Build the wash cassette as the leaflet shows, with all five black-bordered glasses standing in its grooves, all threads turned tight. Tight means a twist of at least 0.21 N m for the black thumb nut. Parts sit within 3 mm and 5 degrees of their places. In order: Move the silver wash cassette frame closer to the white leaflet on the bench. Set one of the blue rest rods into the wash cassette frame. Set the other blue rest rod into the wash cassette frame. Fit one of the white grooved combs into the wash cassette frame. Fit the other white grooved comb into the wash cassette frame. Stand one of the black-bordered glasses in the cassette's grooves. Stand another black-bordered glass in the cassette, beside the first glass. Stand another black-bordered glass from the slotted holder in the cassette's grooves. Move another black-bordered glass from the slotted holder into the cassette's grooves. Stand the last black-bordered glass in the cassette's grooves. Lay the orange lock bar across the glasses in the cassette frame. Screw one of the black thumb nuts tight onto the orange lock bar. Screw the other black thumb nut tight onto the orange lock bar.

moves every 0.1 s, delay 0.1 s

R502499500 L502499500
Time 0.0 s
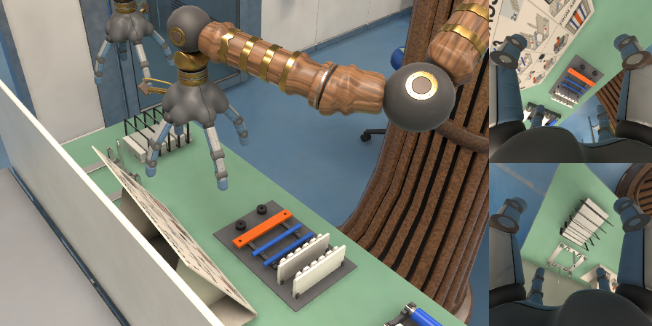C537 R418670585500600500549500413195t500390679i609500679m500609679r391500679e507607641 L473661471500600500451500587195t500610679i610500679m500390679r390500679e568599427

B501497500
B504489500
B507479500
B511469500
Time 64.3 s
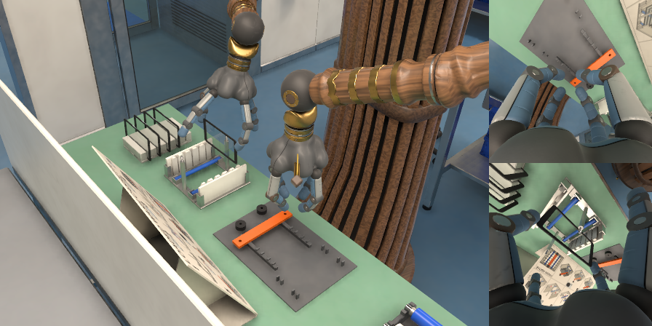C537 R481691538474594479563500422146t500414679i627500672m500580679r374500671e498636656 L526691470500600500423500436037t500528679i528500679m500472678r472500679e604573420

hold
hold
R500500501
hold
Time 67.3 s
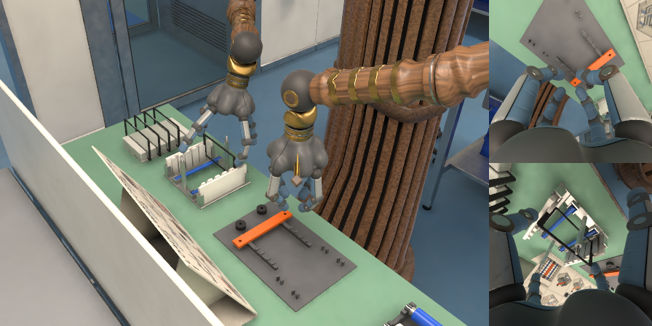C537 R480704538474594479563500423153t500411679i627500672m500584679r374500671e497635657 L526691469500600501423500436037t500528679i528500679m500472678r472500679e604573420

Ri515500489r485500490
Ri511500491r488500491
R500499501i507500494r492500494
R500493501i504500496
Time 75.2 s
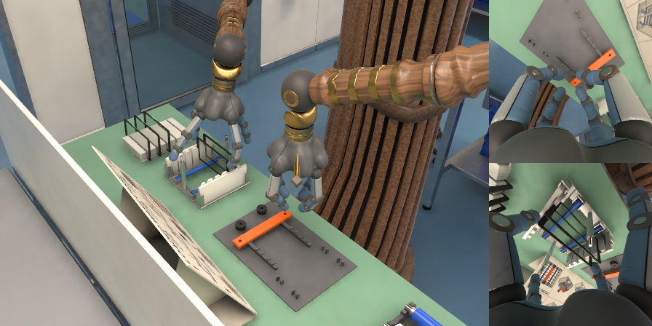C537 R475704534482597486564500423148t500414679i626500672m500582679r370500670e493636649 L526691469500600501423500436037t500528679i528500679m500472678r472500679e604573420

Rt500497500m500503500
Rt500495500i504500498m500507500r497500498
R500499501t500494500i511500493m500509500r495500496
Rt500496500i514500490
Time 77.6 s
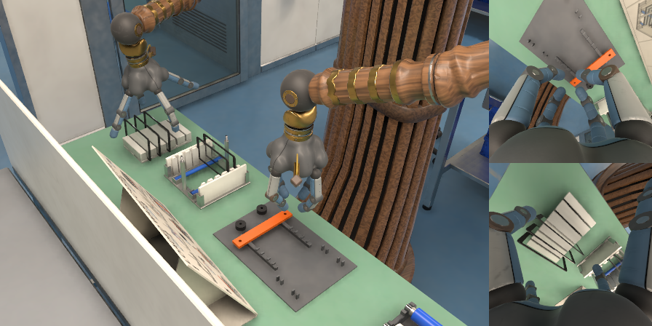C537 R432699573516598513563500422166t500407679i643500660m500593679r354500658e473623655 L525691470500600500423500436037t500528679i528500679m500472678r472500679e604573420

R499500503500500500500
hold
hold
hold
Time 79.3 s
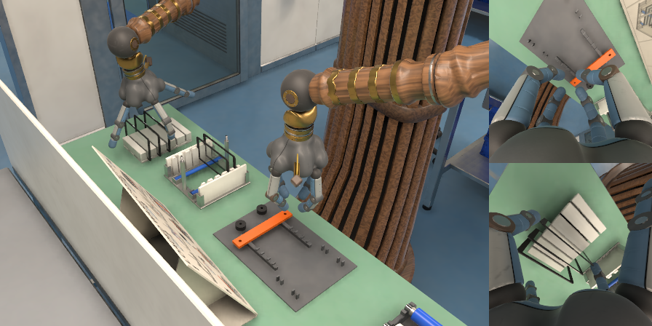C537 R430708574517598514564501423149t500414679i641500662m500583679r355500659e472623652 L526691470500600500423500436037t500528679i528500679m500472678r472500679e604573420

Rt500506500i499500501r508500506
Rr508500506
R501498502i499500501r508500505
R502491502m500493500r507500505
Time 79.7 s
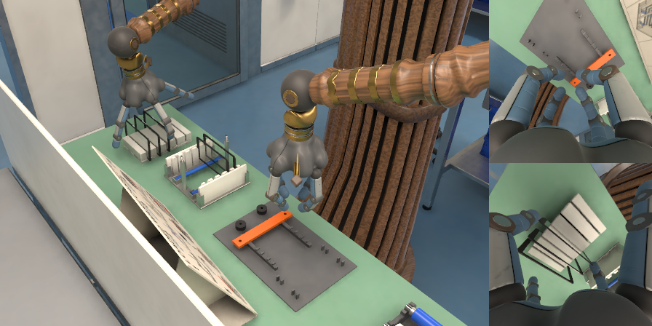C537 R430708574517598514564501423146t500414679i637500666m500580679r365500666e472623652 L526691470500600500423500436037t500528679i528500679m500472678r472500679e604573420

R502484501r505500503
R503478499
R506475496
R513474484
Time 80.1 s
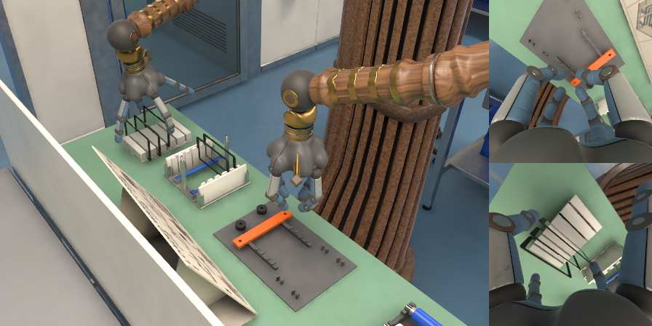C537 R431702574516598514564501423146t500414679i636500666m500580679r372500671e472623654 L526691470500600500423500436037t500528679i528500679m500472678r472500679e604573420

R521474472501500499500e484492485
R527477464501500498500e470481482
R529480461501500498500e462473479
R531488458501500498500e469479471
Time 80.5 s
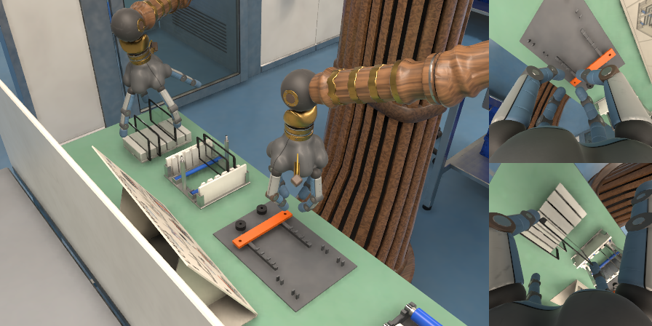C537 R439691563517597515563501423146t500414679i636500666m500580679r373500671e465619649 L526691470500600500423500436037t500528679i528500679m500472678r472500679e604573420

R532496457e485492463
R533501457500500498500
R532503458500500498500
R530505460500500499500
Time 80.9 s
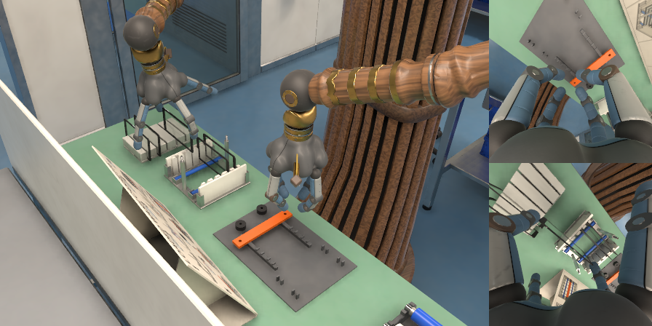C537 R450688546519597517563501423146t500414679i636500666m500580679r373500671e458614635 L525691469500600500423501436037t500528679i528500679m500472678r472500679e604573420

R528507464500500499500
R521507473
R513504483
R506501493499500500500
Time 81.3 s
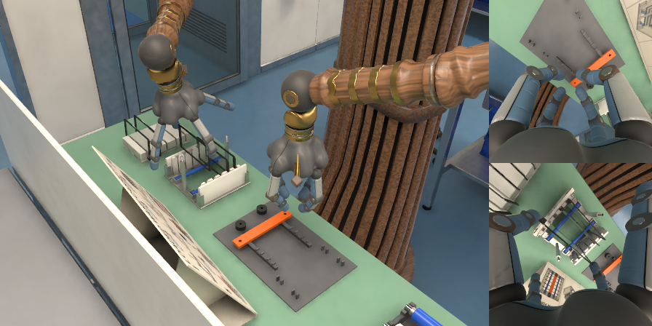C537 R464691528521596519563501423146t500414679i636500666m500580679r373500671e460616619 L526691469500600501423500436037t500528679i528500679m500472678r472500679e604573420

R502500499
hold
hold
R501501502498500501500
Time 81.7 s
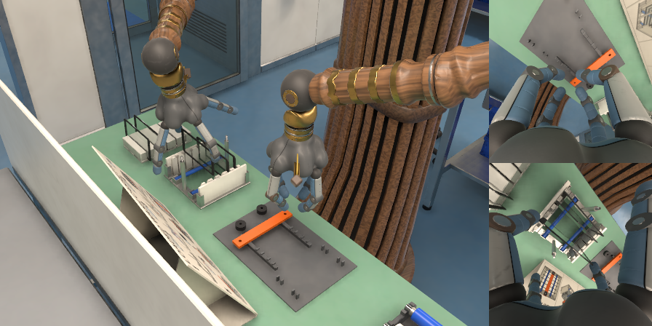C537 R465692526521596518563501423146t500414679i636500666m500580679r373500671e460616617 L526691470500600500423500436037t500528679i528500679m500472678r472500679e604573420

R500504502498500502500
R500507502
R500510502
R501514501e500500496
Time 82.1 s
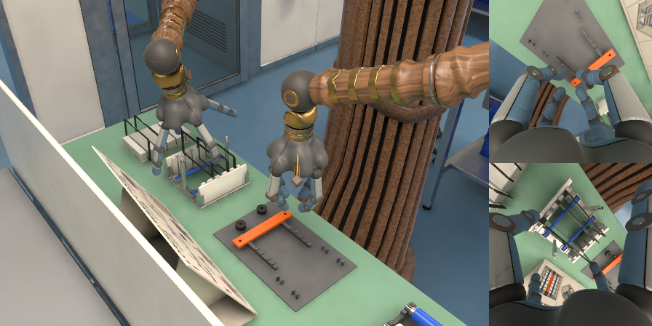C537 R465694526519597516563501423146t500414679i636500666m500580679r373500671e461617618 L526691469500600501423500436037t500528679i528500679m500472678r472500679e604573420

R501516501
R500516501
R501514501
R501511502
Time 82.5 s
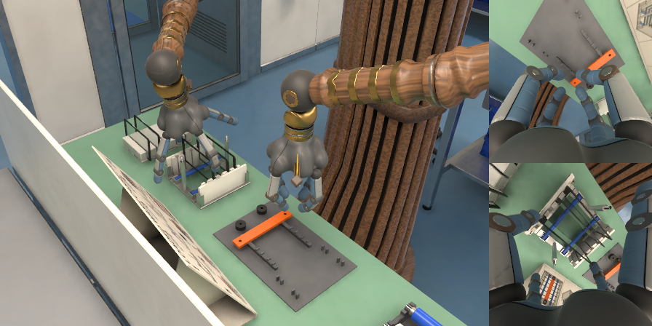C537 R465701526519597517563501423146t500414679i636500666m500580679r373500671e462618617 L526691469500600501423500436037t500528679i528500679m500472678r472500679e604573420

R500507502
R500503502
hold
hold
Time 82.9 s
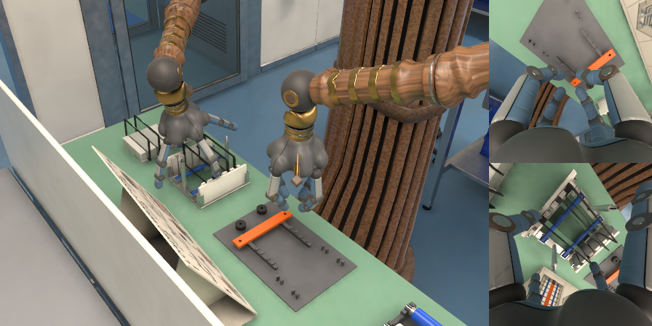C537 R465704526519597516563500423146t500415679i636500666m500580679r373500671e463619617 L526691469500600501423500436037t500528679i528500679m500472678r472500679e604573420

R500499501t500504500m500495500r501500500
Rt500501500m500498500r501500500
Rt500499500m500501500r499500500
Rt500499500m500501500r499500500
Rt500498500m500502500
Rt500497500m500503500
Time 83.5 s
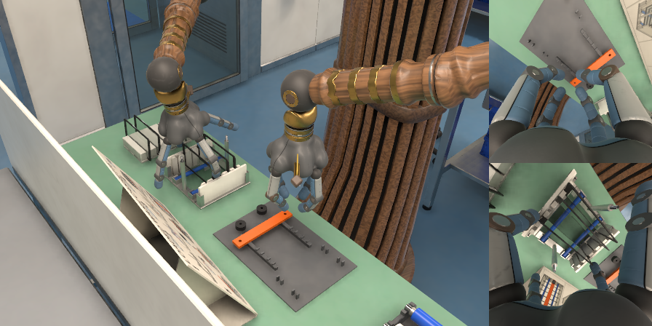C537 R465704526519597516563501423149t500413679i636500666m500582679r372500671e463619617 L526691469500600501423500436037t500528679i528500679m500472678r472500679e604573420

Rt500495500i502500499m500507500r497500498
Rt500494500i506500495m500509500r490500493
Rt500497500i507500494m500508500r486500490
Ri505500496r487500490
Ri505500496r491500493
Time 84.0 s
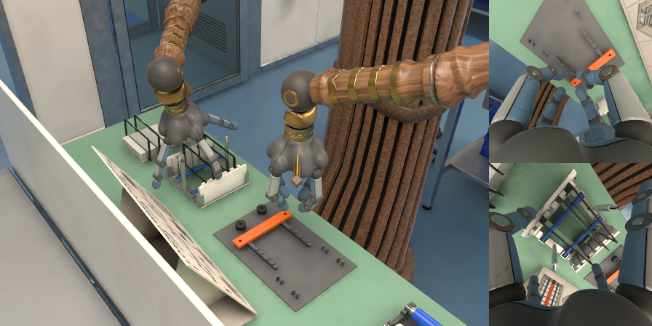C537 R465704526519597516563501423164t500407679i638500664m500590679r364500666e463619617 L526691469500600501423500436037t500528679i528500679m500472678r472500679e604573420

R500498502i505500496r495500496
R500492502i505500495r497500497
R499485503
R494478507i504500496r499500499
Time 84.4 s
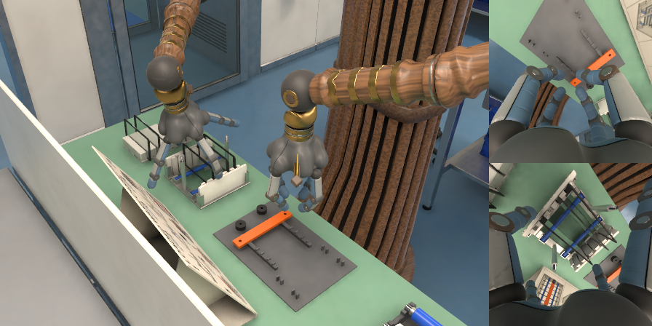C537 R465703526519597516563501423165t500407679i643500661m500592679r355500659e463618617 L526691469500600501423500436037t500528679i528500679m500472678r472500679e604573420

R488475514i503500497
R479478524500500499500i503500497
R471485532e488490523
R467492536501500499500i503500497
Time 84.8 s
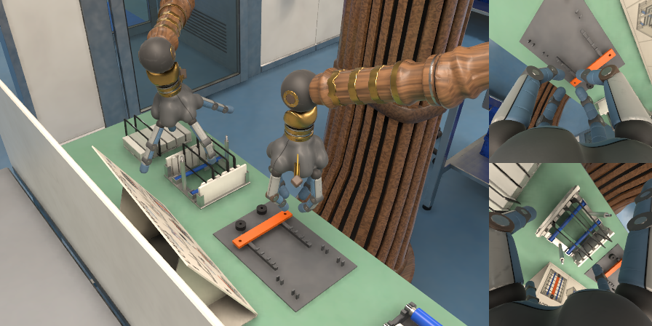C537 R460693531519597516563500423165t500407679i641500662m500592679r354500657e460617624 L526691469500600501423500436037t500528679i528500679m500472678r472500679e604573420

R465497538501499499500i503500497
R465500538501500498500i503500497
R465501538i503500497
R466506537501500500500i504500497
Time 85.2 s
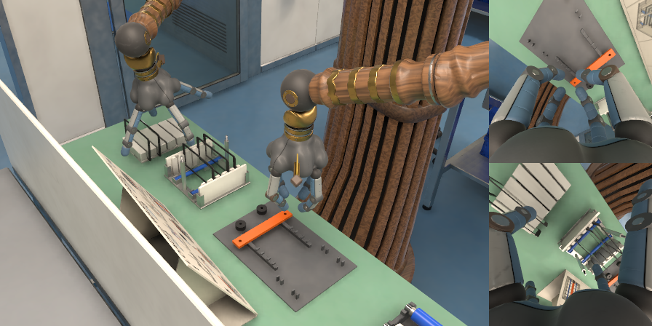C537 R444692547521596517564499423165t500407679i638500664m500592679r354500657e457613636 L526691470500600501423500436037t500528679i528500679m500472678r472500679e604573420

R467511536501500500500
R470514533501500499500e494492512
R473516529i505500496
R480513522i505500496
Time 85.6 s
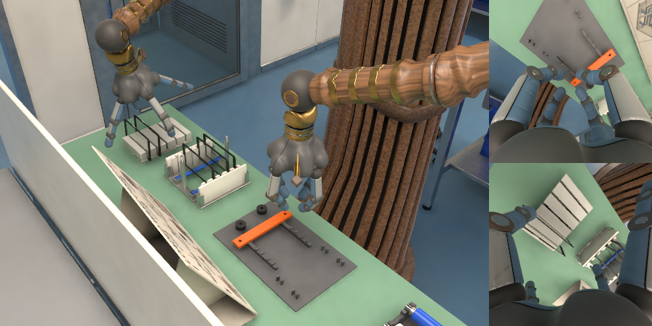C537 R430696562523596517564499423165t500407679i641500662m500592679r354500657e455611645 L526691470500600501423500436037t500528679i528500679m500472678r472500679e604573420

R488509515i504500496
R495503507
R499500502i503500497
hold
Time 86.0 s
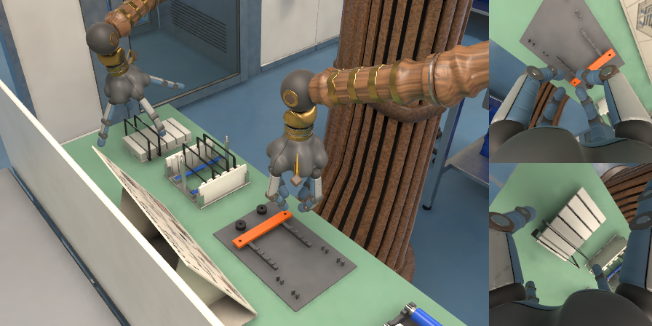C537 R423700569523596518564499423165t500407679i643500660m500592679r354500657e455610647 L525691470500600500423500436037t500528679i528500679m500472678r472500679e604573420

hold
R502506500501499500500
R502512500
R501515500501500500500
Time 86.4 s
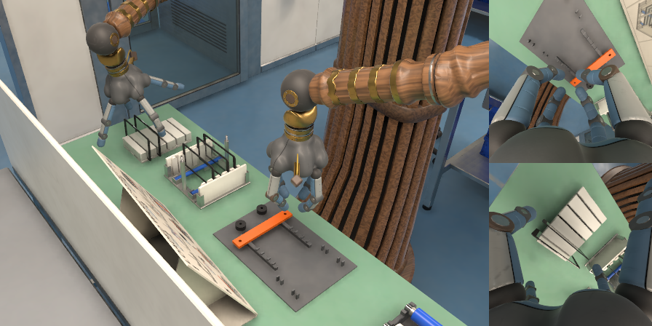C537 R423701569522596519564500423165t500407679i644500660m500592679r354500657e455610646 L526691470500600500423500436037t500528679i528500679m500472678r472500679e604573420

R500513501t500503500i502500498m500498500
R501508501t500509500m500493500
R501504501t500512500m500489500
Ri503500497m500489500
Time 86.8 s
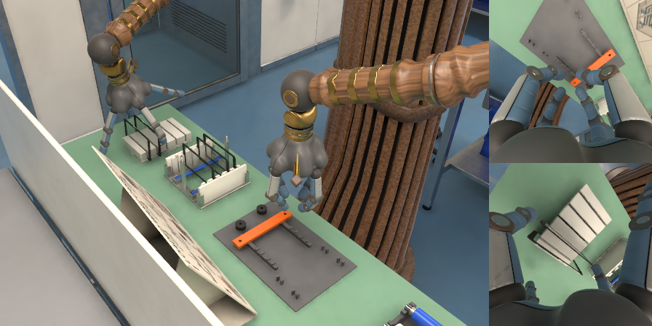C537 R424707569523595520564500423159t500411679i643500660m500590679r354500657e456611643 L525691469500600500423500436037t500528679i528500679m500472678r472500679e604573420

Rt500506500m500496500
R500499501t500495500i503500497r501500501
Rt500497500i500500499m500494500r506500505
Ri497500502m500494500r508500506
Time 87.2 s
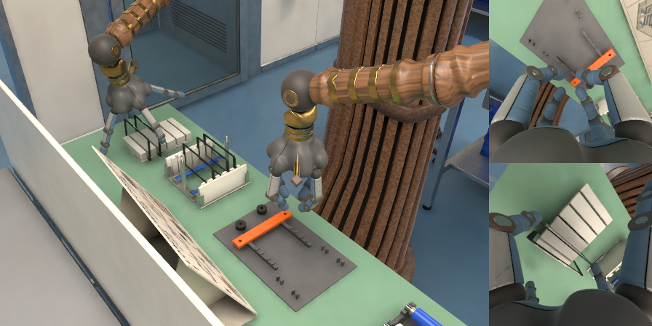C537 R424707569523595520564501423148t500417679i642500661m500584679r354500658e456612643 L526691470500600500423500436037t500528679i528500679m500472678r472500679e604573420

Rt500505500i497500503m500491500r508500506
Rt500507500i499500501r508500506
Ri500500499
R501498501i499500501m500493500r506500504
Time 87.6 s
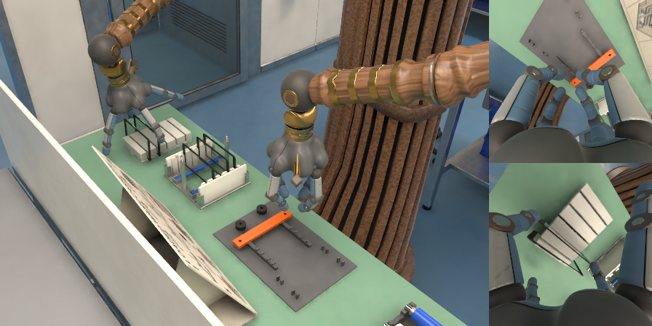C537 R423707569522595520564501423146t500414679i636500666m500580679r362500664e456612643 L526691470500600500423500436037t500528679i528500679m500472678r472500679e604573420

R501491501i498500501r507500504
R501484501i496500503r506500504
R503478500i499500501r504500503
R507475496
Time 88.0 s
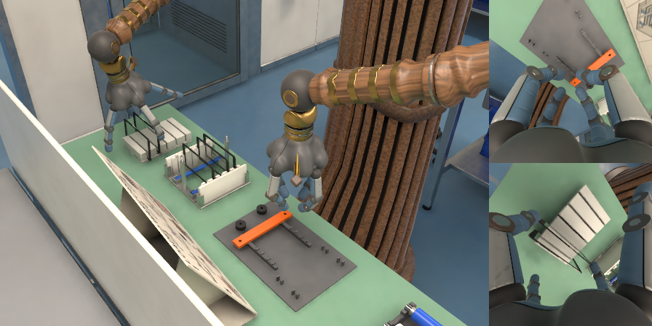C537 R423704569522596519564501423146t500415679i632500669m500580679r371500670e456611645 L526691470500600501423500436037t500528679i528500679m500472678r472500679e604573420

R515474485e493494493
R522474473501500499500
R528476466
R531480462501500498500
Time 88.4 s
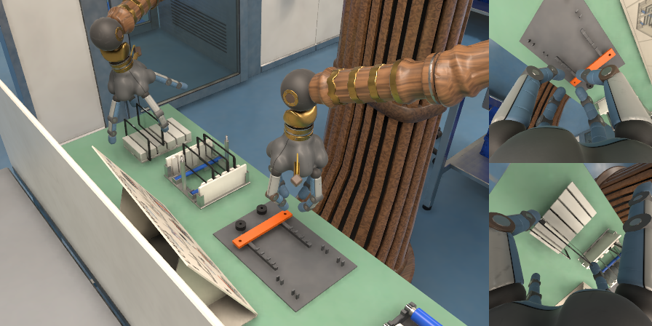C537 R428694564522596519564501423146t500415679i634500668m500580679r373500671e454609643 L526691470500600500423500436037t500528679i528500679m500472678r472500679e604573420

R533489460
R534496459501500499500
R535501459501500499500e501501461
R534503460e501500460
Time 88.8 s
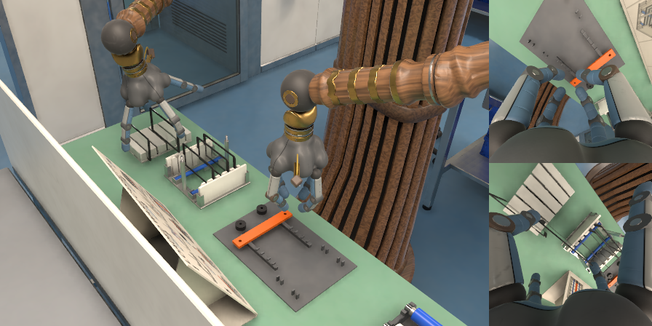C537 R443688544524595522564501423146t500415679i634500668m500580679r373500671e454611630 L526691469500600500423501436037t500528679i528500679m500472678r472500679e604573420

R531506462500500499500
R529508465500500498500
R522506474
R514504484
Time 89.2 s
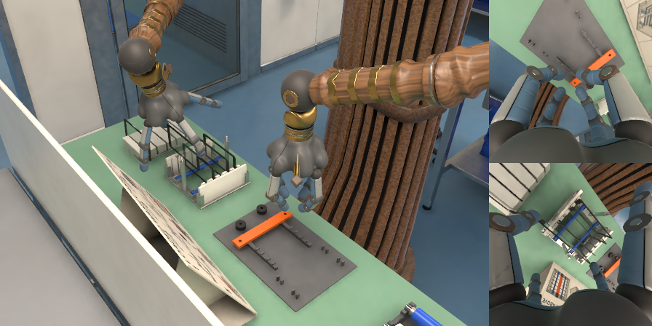C537 R456690529525594523564502423146t500415679i634500668m500580679r373500671e456611613 L526691469500600501423501436037t500528679i528500679m500472678r472500679e604573420

R507502494
R502500500
hold
hold
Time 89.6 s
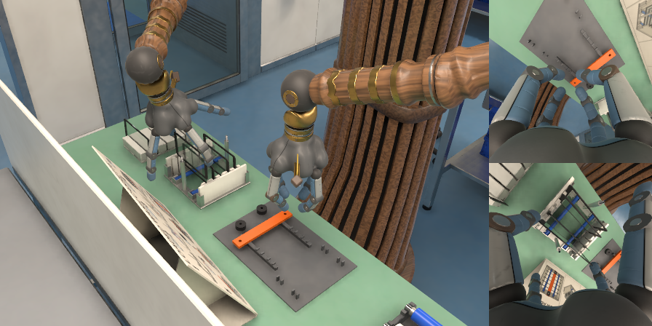C537 R461692522526594523564501423146t500415679i634500668m500581679r373500671e457612609 L526691469500600501423500436037t500528679i528500679m500472678r472500679e604573420

R500503502
R499508503499500501500
R499512503
R500515502
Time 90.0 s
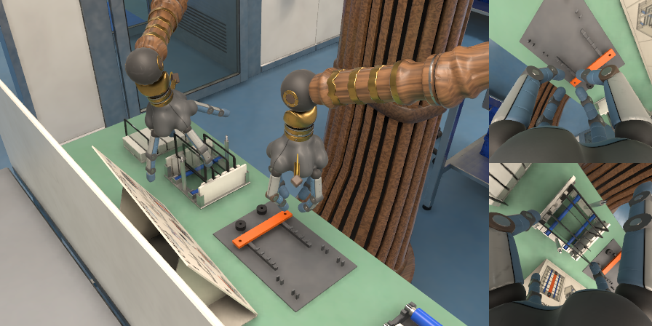C537 R461694522526594522564501423146t500415679i634500668m500581679r373500671e458612609 L526691469500600501423500436037t500528679i528500679m500472678r472500679e604573420

R500518501
R500519501
R500515502
R501510502
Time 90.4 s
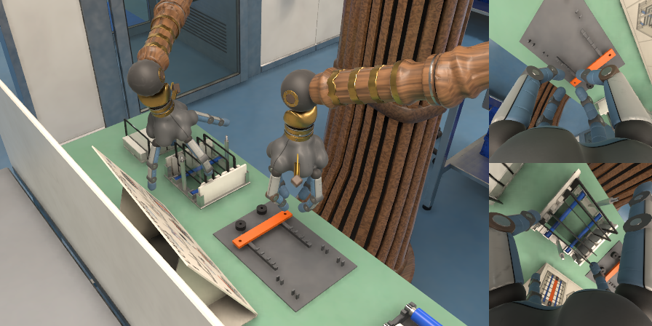C537 R461701522526594522564501423146t500415679i634500668m500581679r373500671e460614608 L526691469500600501423500436037t500528679i528500679m500472678r472500679e604573420

hold
hold
hold
R500500501
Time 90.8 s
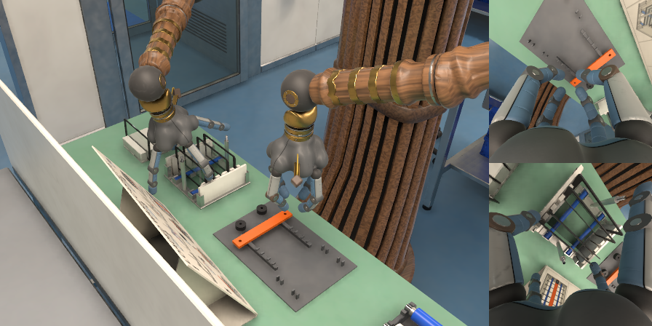C537 R461704523525594522564501423146t500415679i634500668m500581679r373500671e461615608 L526691469500600501423500436037t500528679i528500679m500472678r472500679e604573420

Rt500504500m500494500
Rt500501500i501500500m500498500
R501499502t500499500m500501500
Rt500499500m500501500e497496498
Rt500498500i500500501m500502500
